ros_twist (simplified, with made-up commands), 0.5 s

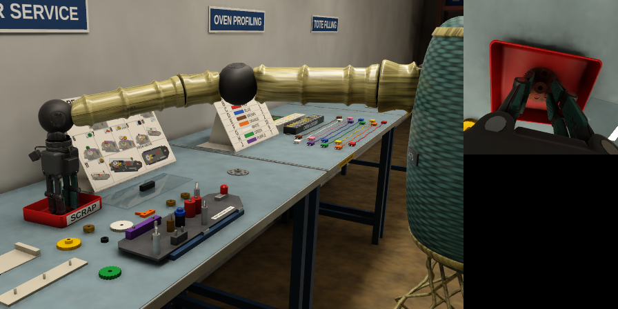R 1020 -198 32, 0 -1 -100, -46 -89 1, 34. Base. Camera 550 985 488, 3 -97 -25, -100 -3 2

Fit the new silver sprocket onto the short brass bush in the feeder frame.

twist: {linear: {x: -0.070, y: -0.066, z: 0.052}, angular: {x: 0.01, y: 0.00, z: 0.00}}
gripper: {position: 0.034}
cmd_vel: {linear: {x: 0.000, y: 0.000}, angular: {z: 0.000}}
